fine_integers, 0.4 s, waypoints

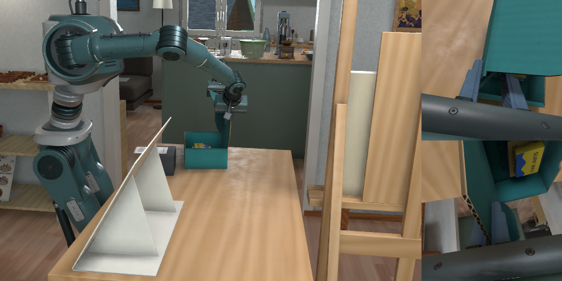R 539 10 177, -4 64 -77, -100 -3 3, 3. L 522 184 178, 0 -71 -71, -100 -3 2, 26. Base. Camera 414 -1687 590, 4 96 -28, 100 -3 2
53908,979,17665,-18469,18142,6951,259,52168,18432,17849,17861,-17263,7187,2596,0,0,0

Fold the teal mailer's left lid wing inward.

53946,1042,17665,-18403,18206,6951,1559,52940,17912,17848,17798,-17290,7252,886,-3,-1,0
